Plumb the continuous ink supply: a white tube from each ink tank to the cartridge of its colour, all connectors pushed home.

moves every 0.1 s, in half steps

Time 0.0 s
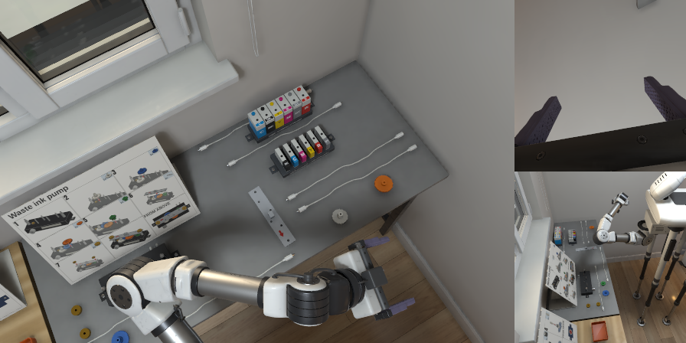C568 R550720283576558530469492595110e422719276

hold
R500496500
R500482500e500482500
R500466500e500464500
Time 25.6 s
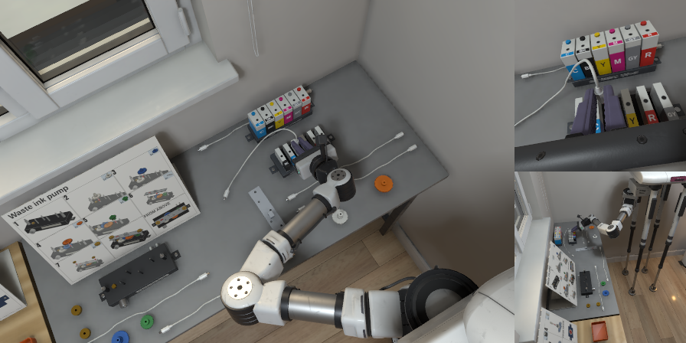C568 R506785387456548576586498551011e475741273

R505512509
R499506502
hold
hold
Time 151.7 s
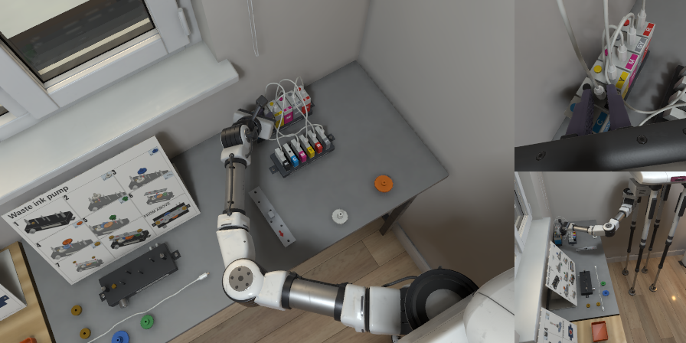C568 R483785411528567569593499463019e475739280

R497492490
R490484481499498502500
R483476472497496501500
R473474464495492502500
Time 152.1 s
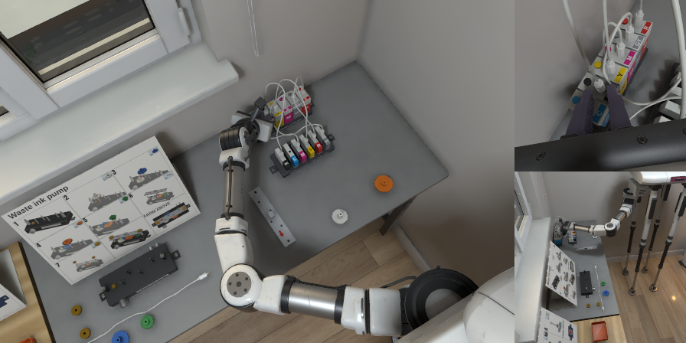C568 R481782407527567569593499464019e474737276

R465478463490486503500e489460468
R456486464488478504500e489446474
R449490465483472504500
R445492465481468505500
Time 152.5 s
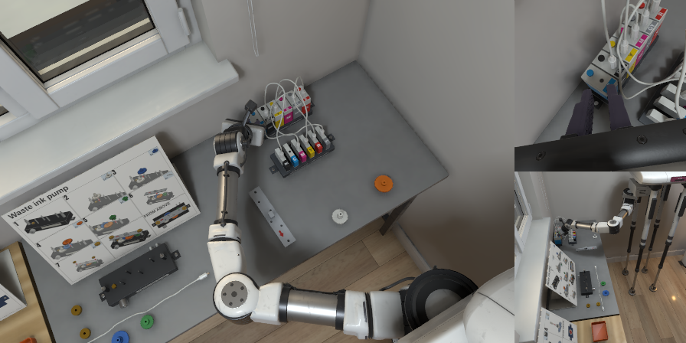C568 R473779399515574566598499479019e472727271

R445494465480466503500
R448496462480466501500e499446497
R453496460480466501500e501444498
R463496453478466500500
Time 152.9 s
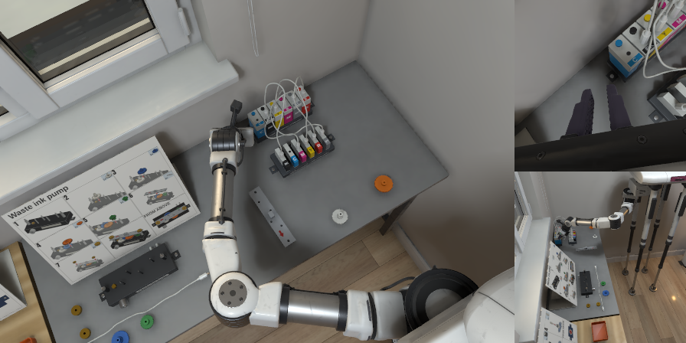C568 R462778391499583556600499504019e472715269

R473498449479466498500
R481500443479468498500
R487500439480468496500
R489500435481466495500e505460487
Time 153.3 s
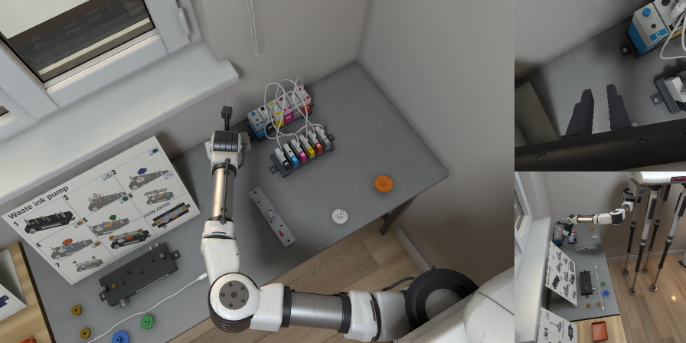C568 R458778381490590543597499525019e473707266

R489502435481466493500e505464487
R491500436481466493500e505470487
R489502435480466490500e505476487
R491502436481468488500
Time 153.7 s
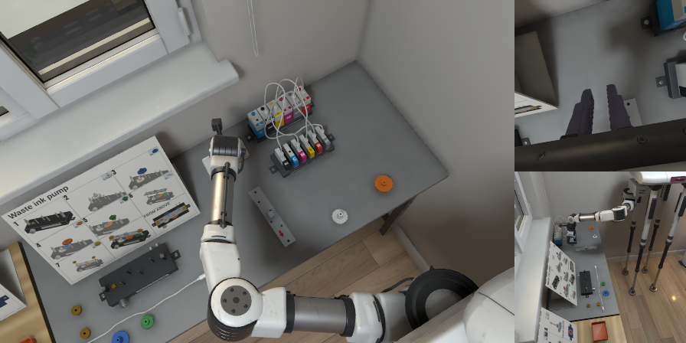C568 R456778365486596525586499551019e474700263

R490500438483468489500
R490500438484468487500
R491502436484466485500
R491502436486466486500e503488482
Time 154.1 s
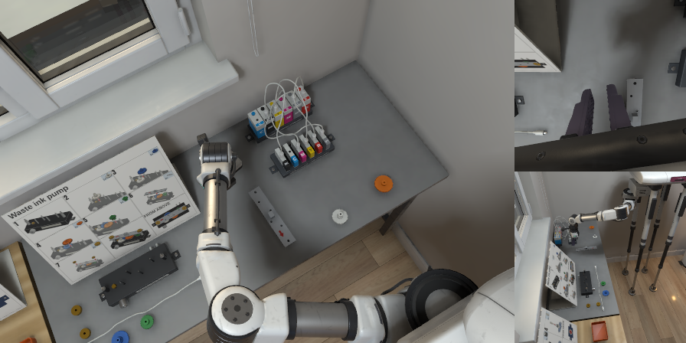C568 R454778352492599510571498570019e474698259

R491500436486466486500
R491500436487466484500
R490502438488468482500
R490502438489468483500
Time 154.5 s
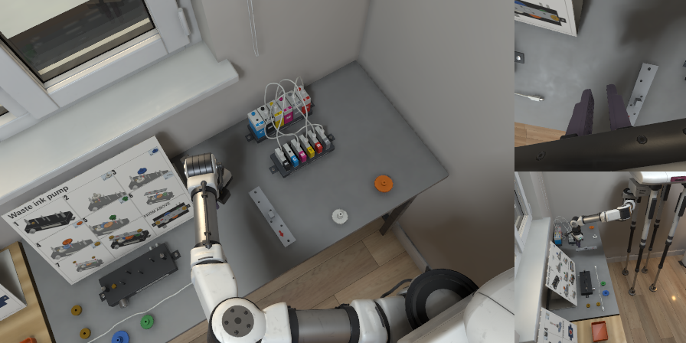C568 R452778340500600501554499584019e475697254

R491502436490466481500e503502471
R490504438492466482500e504502469
R489504440493468480500e504506469
R484510442493468480500
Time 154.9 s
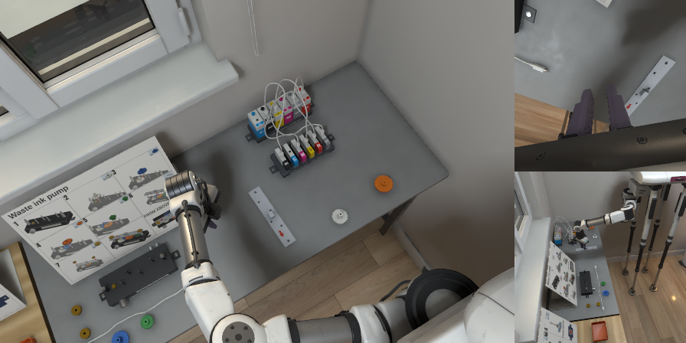C568 R450779327514599497532498595019e476698247

R479516444495466481500
R475522449497466480500
R471526452497466480500
R469528453499468480500
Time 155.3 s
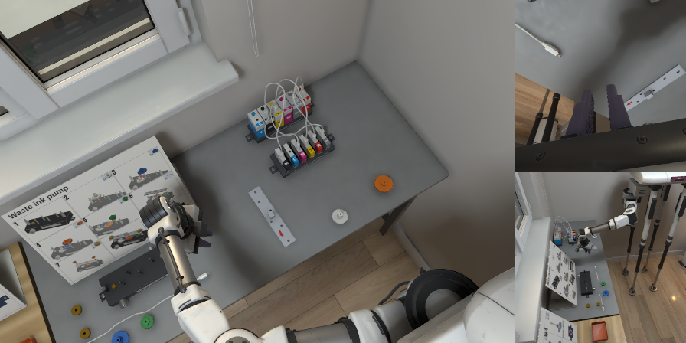C568 R445783315530595499507498600019e475704242

R469528453501468481500e498534484
R470528452501466481500e500532483
R469528453502466479500
R469528453504468480500
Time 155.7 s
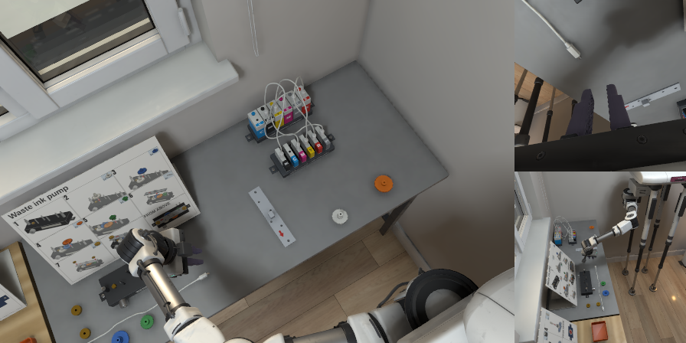C568 R439788305543590509482499598019e475712238

R469528453505468481500
R470528456507468483500
R475528460507470483500
R482526469505476487500
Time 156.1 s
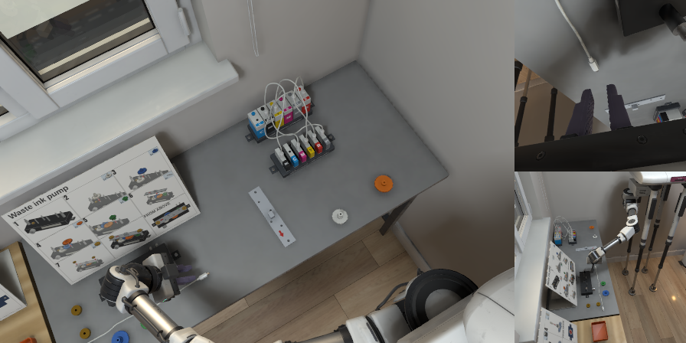C568 R432795294552581526457499590019e476722235

R491522479504482491500
R497516490503490497500
R501512498e498502499
R502506501500500500500
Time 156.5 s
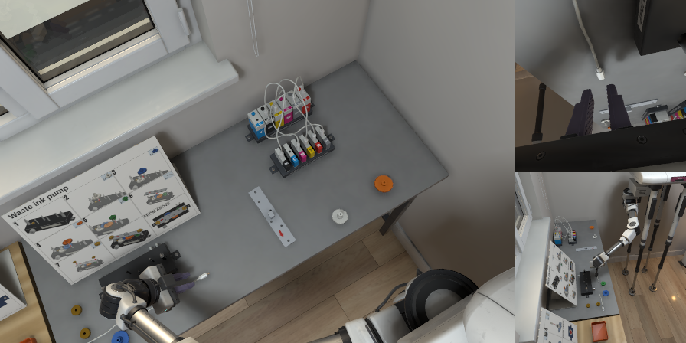C568 R430799292553579532449498586019e477726234

hold
hold
R503508503
R508518507
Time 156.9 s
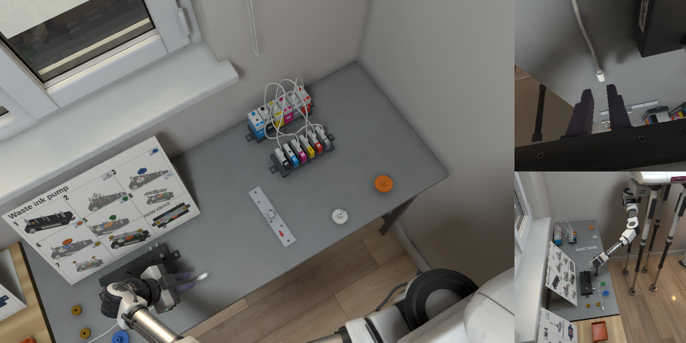C568 R431800292553579532449499586019e477726234

R515532510
R519540512500502500500
R522542515
R520538514
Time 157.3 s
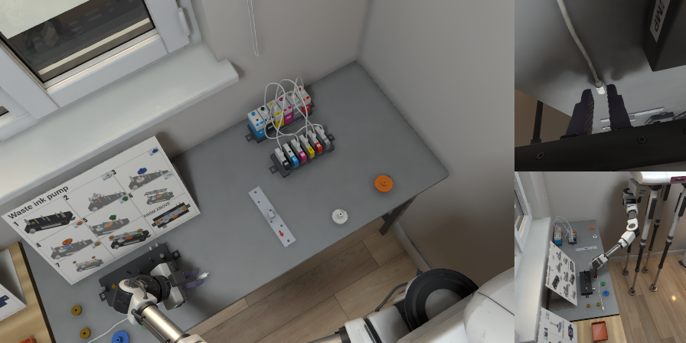C568 R435808295553578532450499587019e477730234

R516528508
R509516504
R506506502
R504504501500500500481
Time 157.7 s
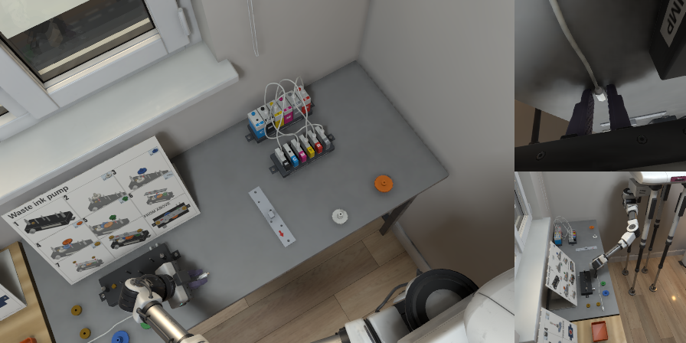C568 R437811296553579532450499587019e477732233

hold
hold
hold
hold
hold
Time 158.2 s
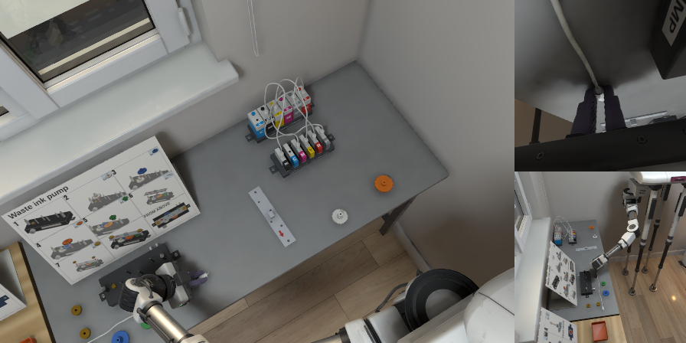C568 R437811296553579532450499587011e478732233

R501498503499502502500
R502490505496506505500e497478503
R507472509494512510500e493460502
R513456516492518516500
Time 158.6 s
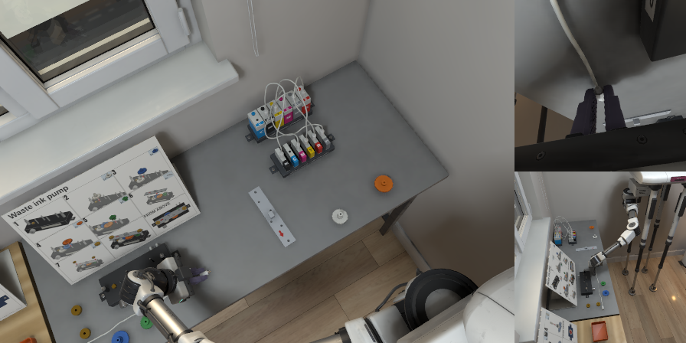C568 R438807297551582526456499590011e477727233

R522448526492522520500
R529442535491526522500
R535440542492526525500
R539442548492526525500e502426512
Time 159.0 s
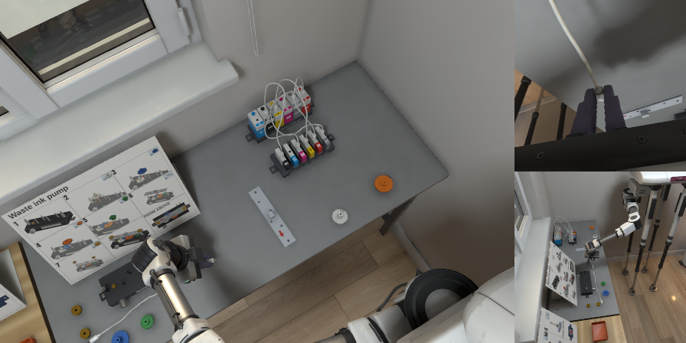C568 R445795305538592512473499596011e477714233

R541442548494526526500e504422517
R541442548496528526500
R542442547496526526500
R544444547499526525500
